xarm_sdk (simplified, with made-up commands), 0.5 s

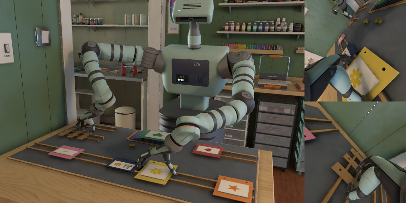R 427 -402 812, 0 -3 -100, 1 -100 3, 21, tips 13 16 90, 14 63 92, 5 37 62. L 609 30 800, 9 -3 -100, -1 100 -3, 81, tips 13 26 94, 18 -104 95, 3 -105 96. Base. Camera 1408 341 1267, -89 -37 -24, -39 92 2
right.set_servo_cartesian([427.2, -402.1, 812.4, 178.0, -0.1, 0.5])
right.set_gripper_position(221)
right.move_thumb(13.3, 16.3, 90.3)
right.move_index(13.8, 63.1, 91.7)
right.move_middle(5.4, 36.5, 62.5)
left.set_servo_cartesian([609.3, 30.0, 799.5, -178.3, 5.1, -179.4])
left.set_gripper_position(850)
left.move_thumb(12.8, 25.7, 94.3)
left.move_index(18.2, -104.1, 94.6)
left.move_middle(3.5, -104.9, 95.9)
base.move(0.0, 0.0, 0.0)

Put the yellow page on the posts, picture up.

right.set_servo_cartesian([427.2, -402.1, 812.4, 178.0, 0.0, 0.5])
right.set_gripper_position(223)
right.move_thumb(13.4, 16.2, 90.3)
right.move_index(13.6, 63.4, 91.4)
right.move_middle(5.1, 36.6, 63.0)
left.set_servo_cartesian([610.0, 30.4, 794.9, -178.4, 5.1, -179.4])
left.move_thumb(12.8, 20.7, 98.3)
left.move_index(18.2, -99.1, 98.6)
left.move_middle(3.5, -98.9, 99.9)
base.move(0.1, 0.0, 0.0)
